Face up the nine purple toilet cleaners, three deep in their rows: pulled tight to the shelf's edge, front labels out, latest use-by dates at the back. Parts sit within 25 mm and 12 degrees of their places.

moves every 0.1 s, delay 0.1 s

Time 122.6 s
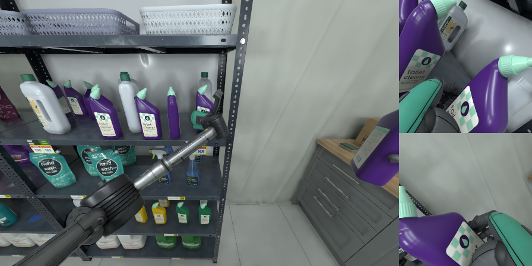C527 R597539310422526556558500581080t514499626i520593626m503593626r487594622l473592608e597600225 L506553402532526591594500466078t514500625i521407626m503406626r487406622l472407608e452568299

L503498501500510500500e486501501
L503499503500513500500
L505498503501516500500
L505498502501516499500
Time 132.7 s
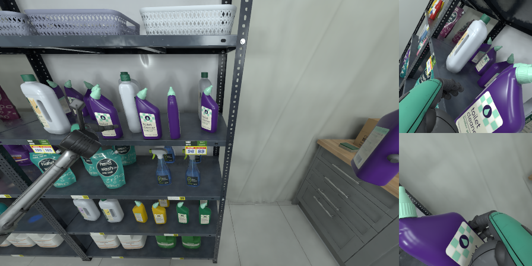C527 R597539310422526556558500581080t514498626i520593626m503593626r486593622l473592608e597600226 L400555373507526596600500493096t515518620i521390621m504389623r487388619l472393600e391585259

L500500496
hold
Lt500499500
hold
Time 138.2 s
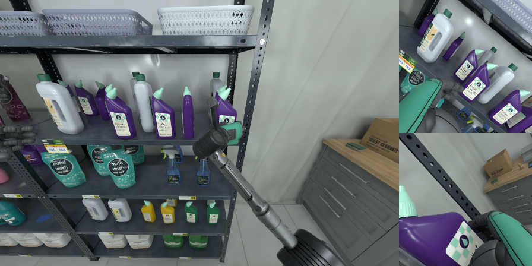C527 R524554373488526596599500512080t514499626i520593626m503593626r487594622l473592608e557593282 L403537312580526554556500417096t515517621i521390621m504388623r487388619l472391599e397597223

hold
R495499509500503500500
R487499519500506500500
R482500524500508500500
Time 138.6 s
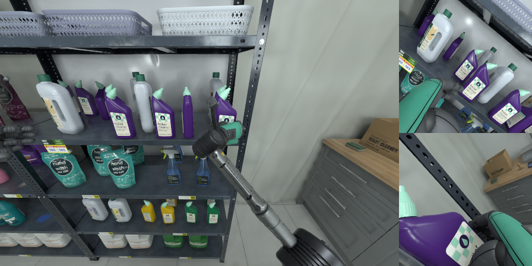C527 R523554375489526596599500511080t514499626i520593626m503593626r487594622l473592608e555592283 L403537312580526554556500417096t515517621i521390621m504388623r487388619l472391599e397597224

R483502524500508500500e479478517
R487503519500507500500e487479516
R493503512500505500500e493484511
R498504505e499492506
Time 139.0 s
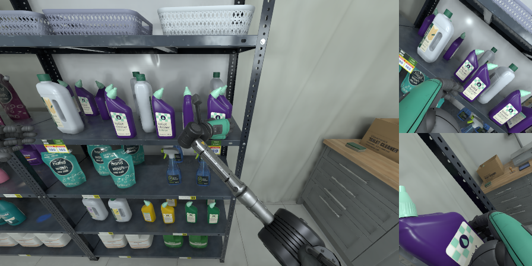C527 R517555384500526597600500500080t514499626i520593626m503593626r487594622l473592608e547584289 L403537312580526554556500417096t515517621i521390621m504388623r487388619l472391599e397597223

R500504500e504497502
Re504500500
R501503499
R501503500499500500500t499522502i500487501r500496501
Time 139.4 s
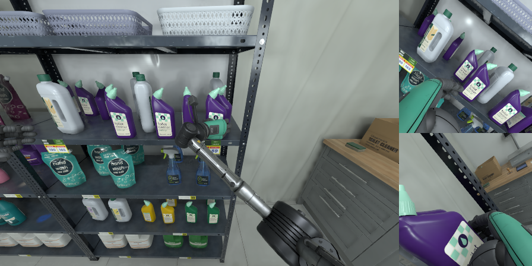C527 R516557386502525597600500498080t517498626i521593626m504593626r487593622l473592608e547581291 L403537312580526554556501417096t515517621i521390621m504388623r487388619l472391599e397597224

hold
R502504500t498516502i500490501m500492500r500497500
R502503499t499506501i500497500m500498500r500499500
R502502498t500501500i500501500m500501500r500501500e505498502
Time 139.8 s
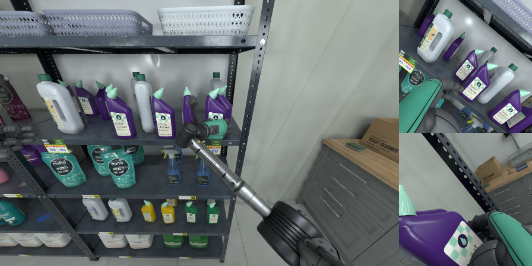C527 R516557386502525597600500498080t517497626i521593627m504593626r487593622l473592608e547581291 L403537312580526554556500417096t515517621i521390621m504388623r487388619l472391599e397597224

R501501498t499500500i499502500m500502500r500502500l500502500
R501501498t499500500i499502500m500502500r500503500
R501499498t499500500m500503500r500503500l500503499
R501498496t500495499i500505500m500507500r500508500l500506497
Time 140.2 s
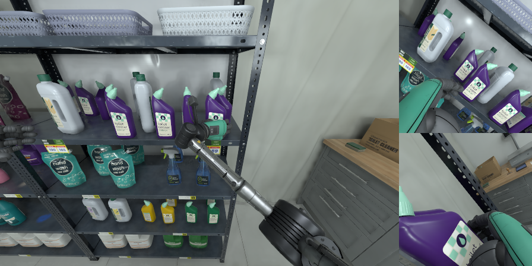C527 R516557385502526597600500498086t517495625i521596626m504595626r487595622l473593608e548581292 L403537312580526554556500417096t515517621i521390621m504388623r487388619l472391599e397597224

R500498490t499485494i500513496m500515497r500515497l499513494
R500499482t499485493i500513495r500514497l500512493
R504500476499498500500t498492496i500509496m500509497r500509497
R509500474499497500500t499499499
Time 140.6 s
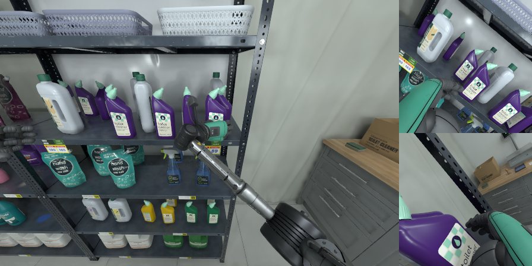C527 R516557381502526597600500498096t516483621i521606623m504608624r487609620l473602604e549583290 L403537312580526554556500417096t515517621i521390621m504388623r487388619l472391599e397597224

R513500478500496500500t501501501e522512491
R514500485500495500500i500501500
R509500492l499503498
R503500498500499500500t499501500
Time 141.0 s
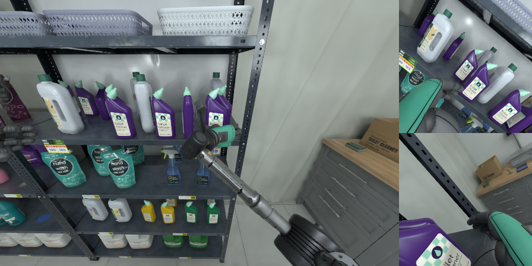C527 R520557372496527596600500504096t516482620i521610621m504611623r487612619l474603603e557588287 L403537312580526554556500417096t515517621i521390621m504388623r487388619l472391599e397597224

hold
hold
L500500500
hold
